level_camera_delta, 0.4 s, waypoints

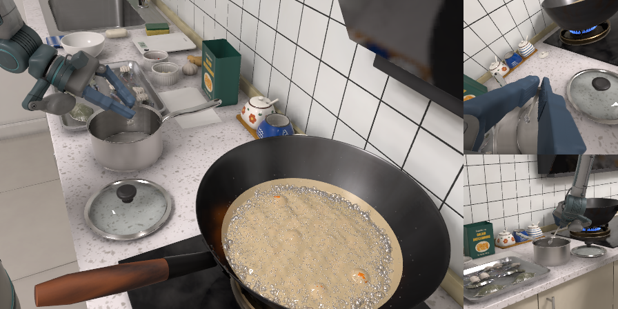R -195 449 729, 86 50 -5, -35 54 -77, 5. Camera 1470, 4 61 79, 100 -6 0

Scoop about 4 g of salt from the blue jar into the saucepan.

R490496525471489481495
